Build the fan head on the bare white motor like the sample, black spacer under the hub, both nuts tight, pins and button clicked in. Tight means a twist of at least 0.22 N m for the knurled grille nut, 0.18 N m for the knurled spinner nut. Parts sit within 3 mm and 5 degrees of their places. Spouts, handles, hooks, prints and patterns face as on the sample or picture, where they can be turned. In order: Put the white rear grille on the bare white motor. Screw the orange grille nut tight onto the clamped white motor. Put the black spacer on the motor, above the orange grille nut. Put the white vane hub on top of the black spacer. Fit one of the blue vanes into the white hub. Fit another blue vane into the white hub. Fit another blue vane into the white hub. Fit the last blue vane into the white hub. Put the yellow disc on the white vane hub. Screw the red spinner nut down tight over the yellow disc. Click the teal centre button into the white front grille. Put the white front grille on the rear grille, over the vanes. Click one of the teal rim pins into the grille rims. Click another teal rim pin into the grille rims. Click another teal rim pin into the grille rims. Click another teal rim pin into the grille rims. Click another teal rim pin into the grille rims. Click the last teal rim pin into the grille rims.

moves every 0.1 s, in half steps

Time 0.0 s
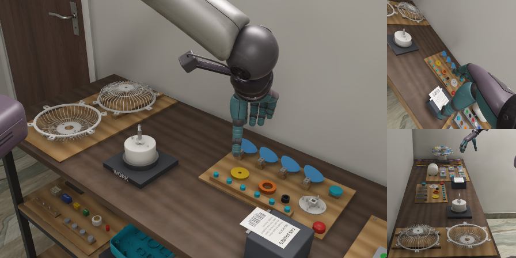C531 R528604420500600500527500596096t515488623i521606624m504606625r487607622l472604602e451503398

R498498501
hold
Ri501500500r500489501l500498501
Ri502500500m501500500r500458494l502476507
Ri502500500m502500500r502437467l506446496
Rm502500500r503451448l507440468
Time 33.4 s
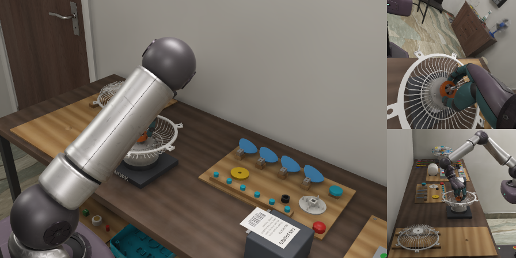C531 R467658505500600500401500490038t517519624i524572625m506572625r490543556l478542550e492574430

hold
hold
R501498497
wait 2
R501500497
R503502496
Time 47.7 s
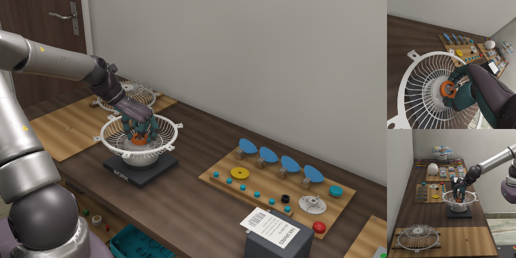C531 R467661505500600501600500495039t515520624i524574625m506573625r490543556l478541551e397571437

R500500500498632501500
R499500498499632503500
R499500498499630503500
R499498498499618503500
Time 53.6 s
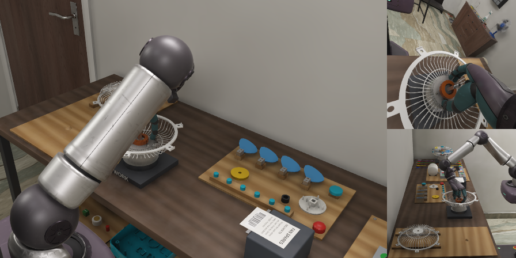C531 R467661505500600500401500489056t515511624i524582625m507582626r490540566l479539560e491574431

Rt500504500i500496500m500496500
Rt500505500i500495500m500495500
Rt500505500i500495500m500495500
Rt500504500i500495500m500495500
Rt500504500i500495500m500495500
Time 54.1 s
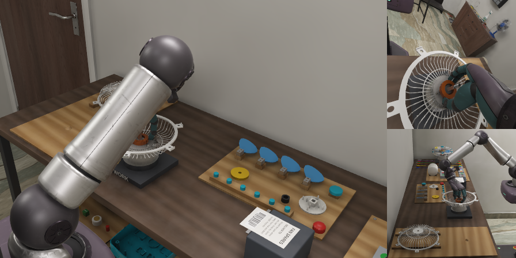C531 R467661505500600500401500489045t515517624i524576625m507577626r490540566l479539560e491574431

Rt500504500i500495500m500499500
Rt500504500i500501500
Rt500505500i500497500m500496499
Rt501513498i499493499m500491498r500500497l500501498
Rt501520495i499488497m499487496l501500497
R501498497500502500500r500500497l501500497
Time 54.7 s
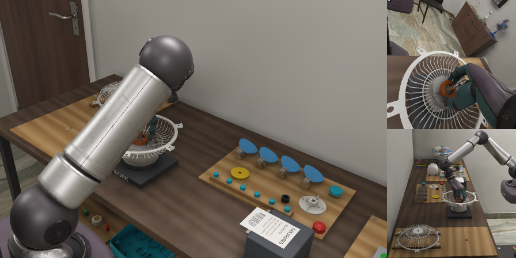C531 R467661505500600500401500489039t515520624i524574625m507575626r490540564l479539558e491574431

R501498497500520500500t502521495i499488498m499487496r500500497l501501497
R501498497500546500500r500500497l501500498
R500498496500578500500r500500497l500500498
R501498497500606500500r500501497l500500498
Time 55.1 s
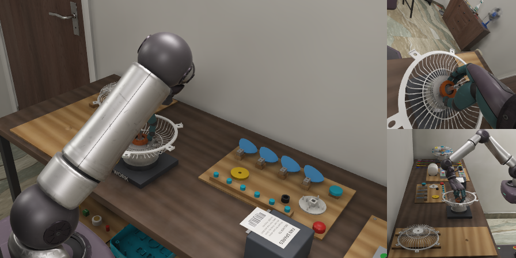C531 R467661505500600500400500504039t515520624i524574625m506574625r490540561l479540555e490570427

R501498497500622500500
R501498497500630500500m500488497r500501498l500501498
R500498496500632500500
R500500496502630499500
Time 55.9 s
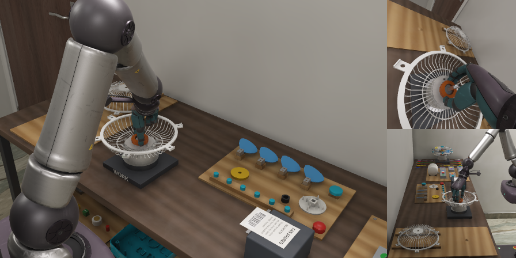C531 R467661505500600500482500598039t514520624i524573625m506574626r490542557l478541551e464550414

R498500496500564500500
R498500496499554498500
R498500496499548498500e401496523
R498500496499548498500
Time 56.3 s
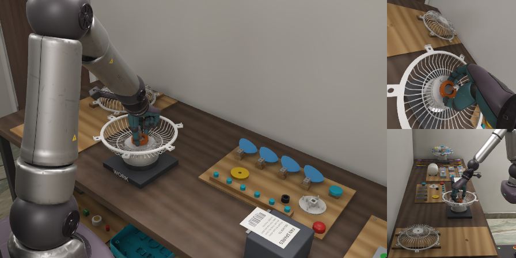C531 R467661505499600500523500597039t515520624i524573625m506574626r490542556l478541551e447548417

R498500496499548498500e399506524
R498500496499552498500
R499500498499554498500e387520528
R499500498499558498500e387526528
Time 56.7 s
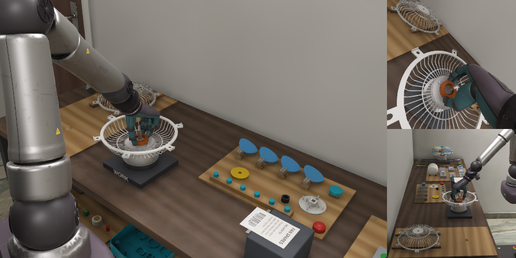C531 R467661505499600500550500587039t514520624i524573625m506574625r490542556l478541551e430549420

R499500498499560498500
R499500498499576498500e381546536
R499500498499598498500
R499498498499616498500
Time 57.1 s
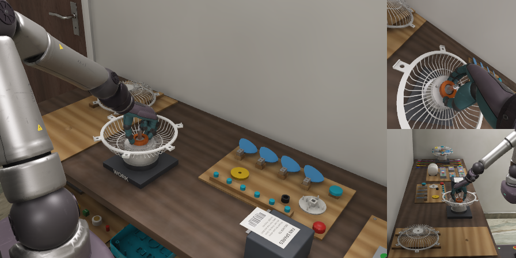C531 R467661505499600501581501559039t515520624i524573625m506574625r490542556l478541551e412556425

R497498499498626496500
R497498499499630498500
R497500499497632499500
R497500499497632499500
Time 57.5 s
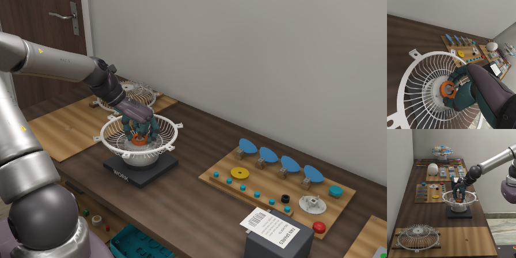C531 R467661505500600501600500499039t514519624i524573625m506574626r490542556l478541551e396571437

R497500499497632499500t504522495
R496500497498632501500
R497500499498632501500
R499500498497622504500t509522495
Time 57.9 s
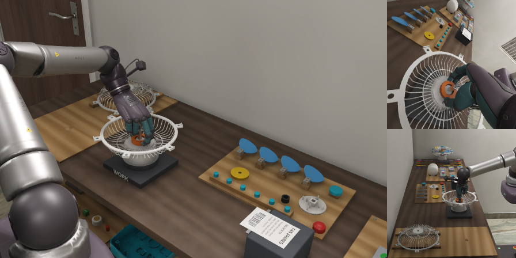C531 R467661505501600501565500424039t512520624i524573625m506574626r490542556l478541551e400585452

R499500498497604504500
R499500498497574504500
R500500500498542501500
hold
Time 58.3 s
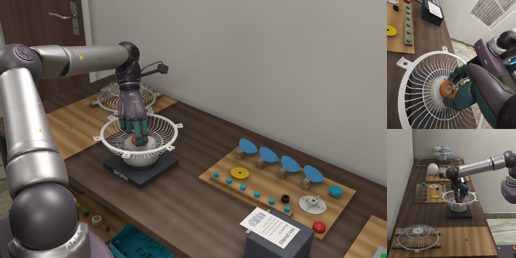C531 R467661505501600500521500402039t514520624i524573625m506574626r490542556l478541551e409591460

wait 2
Rt505521495
Rt502510498i499495499m500494498
Rt500499500i500501500m500501500
Rt500498500i500502500m500502500
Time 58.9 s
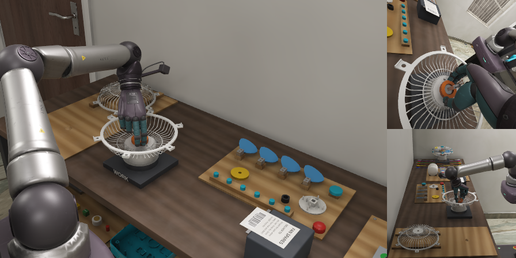C531 R467661505501600500519500402041t514519624i524575626m506575626r490542556l478541551e410591461

Rt501496500i500504500m500504500
Rt501491500i500508500m500508500r500499502l500499502
Rt500493500m500507499r500499504l501497503
Rt500496500i500503500m500503499r501497505l501498505
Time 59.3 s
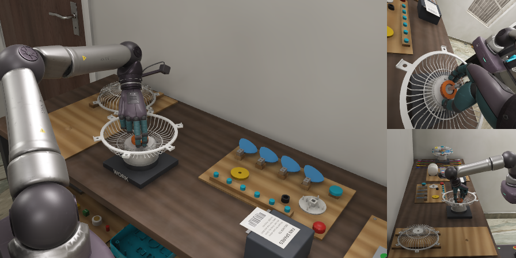C531 R467661505501600500519500402056t515512624i524582626m506583626r490541558l478540553e410591461

Rr500499506
R498496496501484502500
R500490496501460502500r500501503l500500502
R498488496500428500500r500500502e449476462
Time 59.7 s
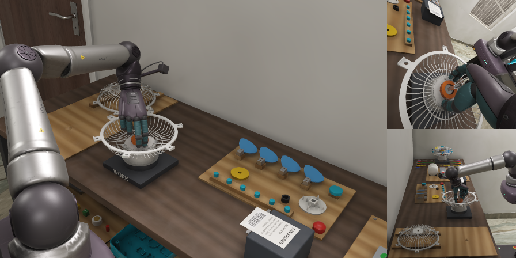C531 R467661505500600500523500403057t515511624i524582626m506583625r490540564l479539557e408590460

R498490496500400500500r500500502l500500502e432464444
R499494498500380500500
R501496497500372500500
R501498497501368497500
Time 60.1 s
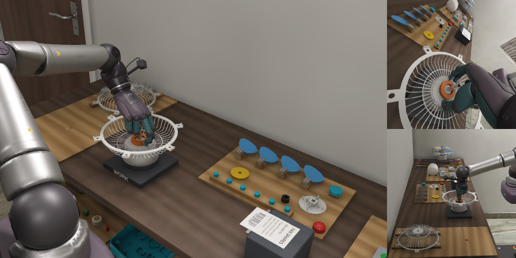C531 R467660505499600500578501437057t515511624i524582626m506583625r490540566l478539559e398582449

R501498497501368497500
R498498496501366497500
R498498496500368500500
R498498496500368500500
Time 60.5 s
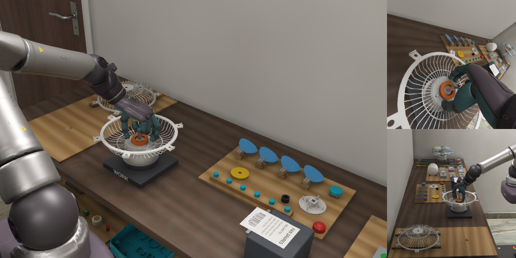C531 R467660505500600500600501508057t515511624i524582626m506583625r490540566l478539559e398567433

R499500498502368499500
R499498498502382499500
R499496498504404498500
R499496498503424501500
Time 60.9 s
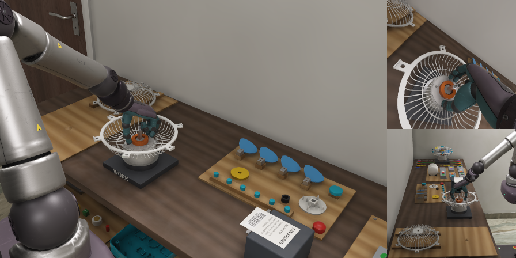C531 R467660505500600499576501565057t515511624i524582626m506583625r490540566l478539559e416553423

R501496497503434501500e610466467
R501496497503440501500
R501494497502444499500
R501494497502448499500e602488473
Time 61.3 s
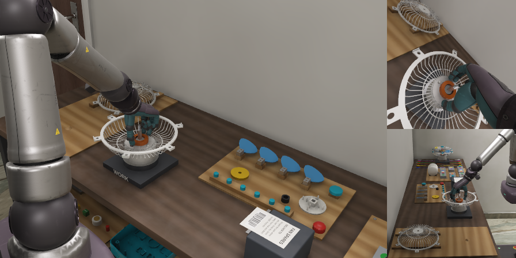C531 R467660505500600499546501589057t515511624i524582626m506583625r490540566l478539559e435548418

R501496497500450500500
R501496497501450502500e593498478
R501496497501450502500
R501496497503442501500e592510481
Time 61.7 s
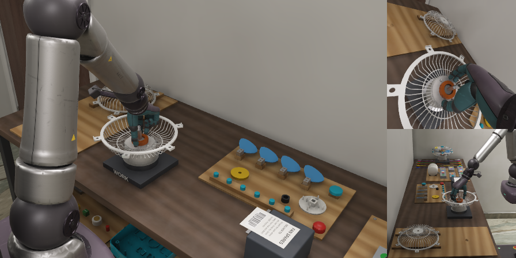C531 R467660505500600499515501599057t515511624i524582626m506583625r490540566l478539559e450547415

R502496499502432499500
R502496499503424501500
R500496500501410502500
R501496497501394502500
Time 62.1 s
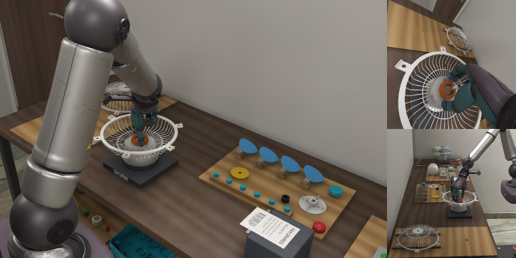C531 R467660505500600499481501598057t515511624i524582626m506583625r490540566l478539559e467551413

R501496497503378501500
R503498496503370501500
R503498496501368502500e582572558
R503500496500368500500
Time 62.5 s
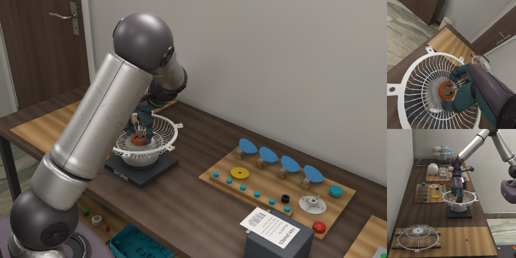C531 R467659505500600500417500556057t515511624i524582626m506583625r490540566l478539559e484561418

R503504496500380500500
R503508496498396501500
R503510496497426499500
R501506497497458499500
